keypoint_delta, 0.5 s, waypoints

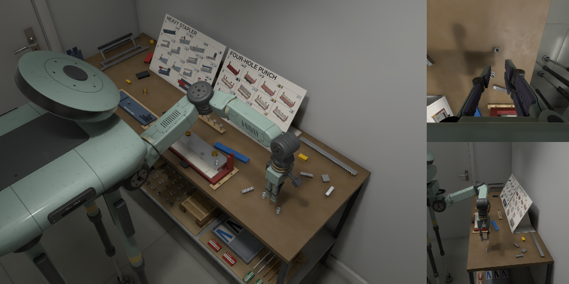R 220 1097 783, -1 100 0, -71 0 -71, 28. Base. Camera 1201, 0 73 68, 100 0 0

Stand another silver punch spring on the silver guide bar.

R520552483503500500503500500 B500500500
